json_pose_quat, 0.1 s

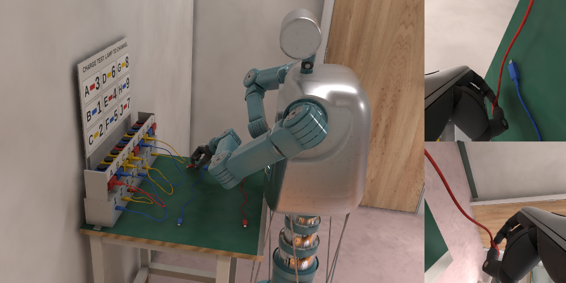R 112 -328 36, -57 -8 -82, 14 -99 0, 4, tips 18 34 106, 18 60 107, 7 45 62. L 445 -160 24, 57 30 -77, -47 88 0, 4, tips 18 -33 106, 18 -59 107, 6 -45 62. Base. Camera 155 1277 847, 13 -89 -43, -98 -17 5
{"right": {"position": [0.112, -0.328, 0.036], "rotation": [0.023, 0.951, 0.066, -0.302], "gripper": 0.004, "thumb": [0.018, 0.034, 0.106], "index": [0.018, 0.060, 0.107], "middle": [0.007, 0.045, 0.062]}, "left": {"position": [0.445, -0.160, 0.024], "rotation": [0.331, -0.228, 0.912, 0.083], "gripper": 0.004, "thumb": [0.018, -0.033, 0.106], "index": [0.018, -0.059, 0.107], "middle": [0.006, -0.045, 0.062]}, "base": [0.000, 0.000, 0.000]}

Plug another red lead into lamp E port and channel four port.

{"right": {"gripper": 0.000, "thumb": [0.018, 0.040, 0.103], "index": [0.019, 0.054, 0.104]}, "left": {"position": [0.444, -0.160, 0.024], "gripper": 0.000, "thumb": [0.019, -0.040, 0.102], "index": [0.020, -0.053, 0.104]}}
